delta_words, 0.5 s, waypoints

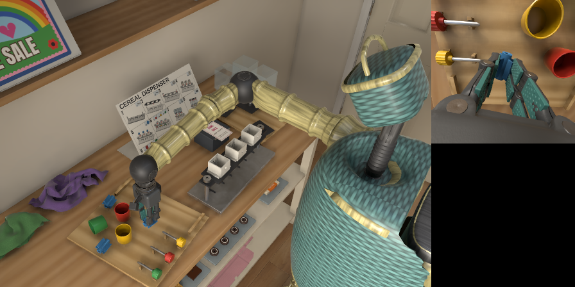R -192 1136 871, 0 100 0, -73 0 69, 22. Base. Camera 1229, 2 67 74, 100 -3 0

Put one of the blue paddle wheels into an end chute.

R right 112 up 112 away 115 cw 28 close 22 B500500500
